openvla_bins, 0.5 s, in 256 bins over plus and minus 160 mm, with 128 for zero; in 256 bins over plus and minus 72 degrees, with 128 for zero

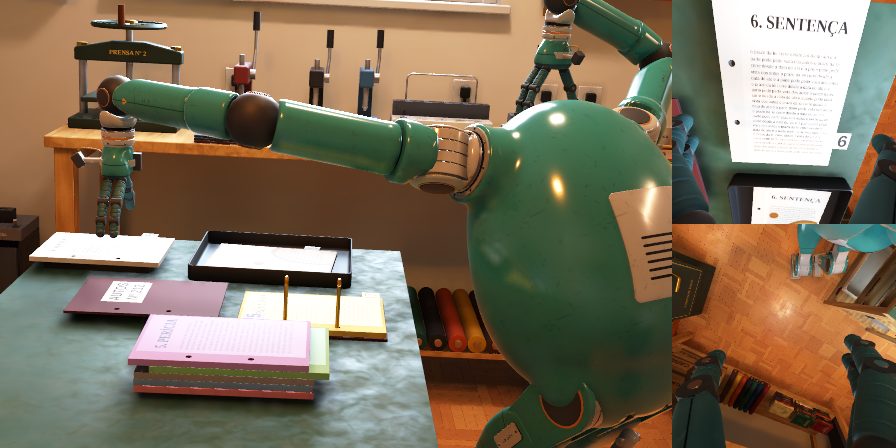R 453 -244 2062, -5 97 25, -84 9 -53, 126, tips 0 -75 146, 12 74 147, -12 74 147. L -399 -2 1779, -4 96 26, 1 -26 97, 126, tips 0 97 129, 12 -96 132, -12 -96 133. Base. Camera 538, 5 -97 -25

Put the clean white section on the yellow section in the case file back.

128 128 128 128 128 128 255 128 128 128 128 128 128 128 128 128 112 143 133 128 128 128 255 128 128 128 128 128 128 128 128 128 128 128 128
